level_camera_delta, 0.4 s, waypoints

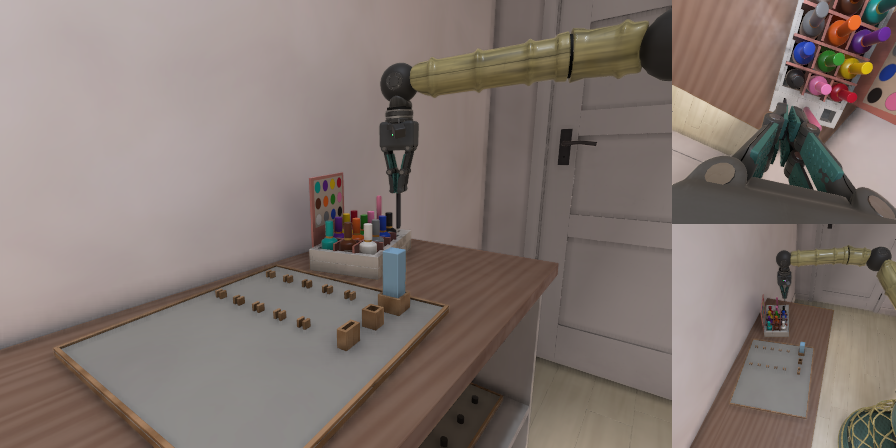R 148 96 869, 0 100 0, -89 0 45, 4. Camera 256, -1 21 98, 100 3 0

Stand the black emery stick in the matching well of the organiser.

R502502503500500500497
